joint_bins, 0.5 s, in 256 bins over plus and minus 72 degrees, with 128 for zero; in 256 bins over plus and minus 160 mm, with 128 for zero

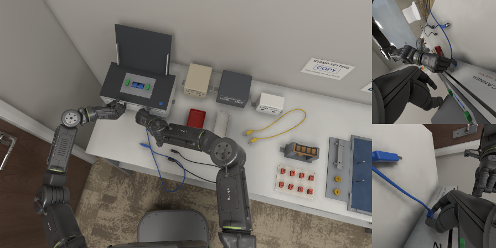R joints 87 7 -120 74 30 -25 28, 625 79 45, 63 -12 -77, 20 98 2, 4, tips 15 28 104, 15 51 105, 5 38 53, -8 36 47, -18 35 43. L joints 45 37 -35 72 114 -60 -151, 645 169 148, 82 -48 -32, 53 85 6, 10, tips 12 -23 105, 13 -56 105, 6 -37 62, -8 -33 56, -18 -33 50. Torso joints 763. Base. Camera 218 -74 1159, 31 -2 -95, -4 -100 1

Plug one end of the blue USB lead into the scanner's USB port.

128 127 128 127 129 128 128 0 128 128 128 128 128 128 128 128 128 128 128 128 128 128 128 128 128 128 128 128 128 128 33 128 128 128 128 128 128 128 128 128 128 128 128 128 128 128 128 128 128 128
